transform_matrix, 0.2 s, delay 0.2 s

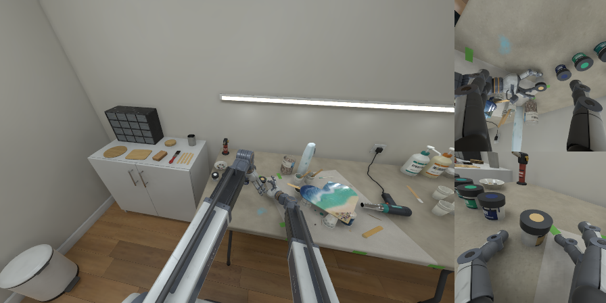R 808 -96 29, 78 55 -29, 61 -77 19, 94, tips 0 -45 146, 12 82 142, -12 49 147. L 651 -14 180, 29 -20 -94, 65 76 4, 126, tips 0 76 145, 12 -74 147, -12 -74 146. Camera 49 16 807, 81 15 -57, 18 -98 0
right matrix: 0.120 0.608 0.785 0.808 0.323 -0.771 0.548 -0.096 0.939 0.187 -0.289 0.029; gripper: 0.094; thumb: 0.000 -0.045 0.146; index: 0.012 0.082 0.142; middle: -0.012 0.049 0.147
left matrix: -0.703 0.650 0.287 0.651 0.621 0.759 -0.197 -0.014 -0.346 0.040 -0.938 0.180; gripper: 0.126; thumb: 0.000 0.076 0.145; index: 0.012 -0.074 0.147; middle: -0.012 -0.074 0.146

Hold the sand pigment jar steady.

right matrix: 0.230 0.634 0.738 0.743 0.401 -0.753 0.522 -0.123 0.887 0.176 -0.428 0.071; gripper: 0.109; thumb: 0.000 -0.060 0.145; index: 0.012 0.074 0.147; middle: -0.012 0.058 0.146
left matrix: -0.703 0.650 0.287 0.651 0.621 0.759 -0.196 -0.014 -0.346 0.040 -0.937 0.180; index: 0.012 -0.073 0.147
